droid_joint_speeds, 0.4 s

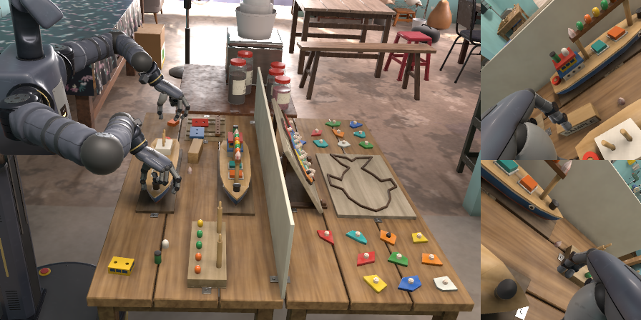R joints 96 48 -109 140 46 -92 103, 415 -182 108, -2 -11 -99, 98 -18 0, 76, tips 15 1 124, 24 92 125, 6 92 125, -10 40 66, -21 39 60. L joints 87 63 -85 135 56 -79 70, 454 199 171, 0 0 -100, -100 8 0, 49, tips 15 -6 125, 24 -58 126, 6 -81 126, -10 -40 66, -21 -39 60. Torso joints 657. Camera 467 -1463 914, 13 87 -48, 99 -11 6

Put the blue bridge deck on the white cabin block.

[0.00, 0.62, -0.10, 0.02, -0.20, 0.36, -0.42, 0.21, 0.000, 0.000, 0.000, 0.000, 0.000, 0.000, 0.000, 0.000, 0.000, 0.000, 0.000, 0.000, 0.000, 0.000, 0.000, 0.13, -0.40, -0.05, 0.17, 0.01, -0.32, 0.47, 0.65, 0.002, -0.031, -0.002, -0.005, 0.016, -0.007, 0.000, 0.017, -0.005, 0.000, 0.000, -0.005, 0.000, -0.002, -0.006, -0.004]
